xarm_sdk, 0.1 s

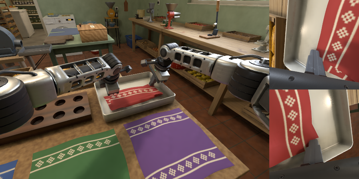R 671 -225 801, 36 17 -92, 92 13 38, 0. L 648 -5 800, 50 9 -86, -85 -16 -51, 0. Base. Head -12 35. Camera 125 -18 1164, 80 -17 -57, -21 -98 0
right.set_servo_cartesian([671.1, -225.4, 800.6, 157.7, -6.0, 100.7])
right.set_gripper_position(0)
left.set_servo_cartesian([648.3, -5.3, 800.2, -149.7, -0.1, -79.1])
left.set_gripper_position(0)
base.move(0.0, 0.0, 0.0)
head.move(-12.0, 35.0)

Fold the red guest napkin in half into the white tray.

right.set_servo_cartesian([673.0, -221.0, 797.6, 157.9, -6.0, 100.7])
right.set_gripper_position(18)
left.set_servo_cartesian([644.3, -1.3, 795.3, -150.1, 0.0, -79.1])
left.set_gripper_position(18)
base.move(-0.1, 0.0, 0.0)
head.move(-11.8, 35.0)
